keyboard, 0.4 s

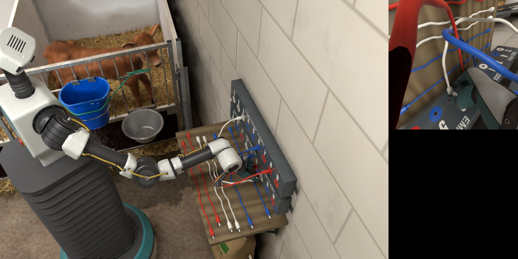R 184 1269 865, 75 64 -17, -24 51 83, 2, tips 16 35 125, 16 60 126, 7 45 63, -10 43 55, -22 42 51. Base. Camera 1350, -4 74 67, 100 5 0

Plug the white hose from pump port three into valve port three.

> d5 r1 w1 x2
